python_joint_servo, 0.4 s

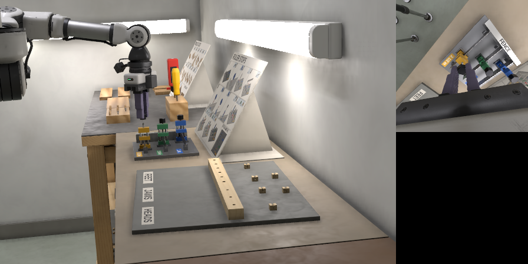R joints -101 108 93 112 74 82 -157, 561 320 120, -2 0 -100, 53 85 -1, 16. Torso joints 621. Base. Camera 511 -1314 404, 12 97 -21, 99 -14 -5
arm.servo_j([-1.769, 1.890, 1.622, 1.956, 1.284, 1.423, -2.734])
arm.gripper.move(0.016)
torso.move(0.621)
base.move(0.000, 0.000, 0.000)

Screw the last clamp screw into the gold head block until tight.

arm.servo_j([-1.766, 1.879, 1.639, 1.961, 1.302, 1.410, -2.731])
arm.gripper.move(0.015)
